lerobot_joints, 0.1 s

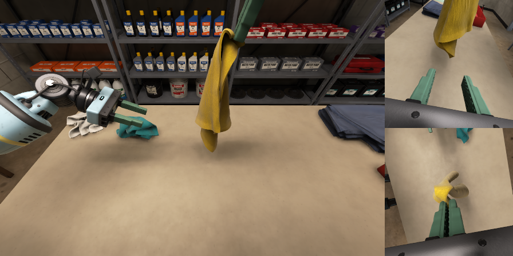R joints 140 22 -77 70 -64 105 -32, 519 -94 1259, 0 26 -97, 100 0 0, 4. L joints 87 53 -58 96 -51 63 -62, 520 154 1042, 0 -91 -42, -100 0 0, 45. Torso joints 428. Base. Head 0 46. Camera 183 0 1339, 70 0 -72, 0 -100 0
{"right_j1.pos": 140.1, "right_j2.pos": 22.2, "right_j3.pos": -77.4, "right_j4.pos": 70.3, "right_j5.pos": -64.3, "right_j6.pos": 105.4, "right_j7.pos": -31.6, "right_grip.pos": 3, "left_j1.pos": 87.4, "left_j2.pos": 53.0, "left_j3.pos": -57.9, "left_j4.pos": 96.1, "left_j5.pos": -50.5, "left_j6.pos": 63.1, "left_j7.pos": -61.7, "left_grip.pos": 41, "t1.pos": 428.0, "forward.pos": 0.0, "left.pos": 0.0, "turn_left.pos": 0.0, "pan.pos": -0.1, "tilt.pos": 45.7}

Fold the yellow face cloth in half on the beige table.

{"right_j1.pos": 140.1, "right_j2.pos": 22.2, "right_j3.pos": -77.4, "right_j4.pos": 70.2, "right_j5.pos": -64.2, "right_j6.pos": 105.4, "right_j7.pos": -31.5, "right_grip.pos": 0, "left_j1.pos": 87.4, "left_j2.pos": 53.0, "left_j3.pos": -57.9, "left_j4.pos": 96.1, "left_j5.pos": -50.5, "left_j6.pos": 63.1, "left_j7.pos": -61.7, "left_grip.pos": 41, "t1.pos": 428.0, "forward.pos": 0.1, "left.pos": 0.1, "turn_left.pos": 0.0, "pan.pos": -0.1, "tilt.pos": 45.7}
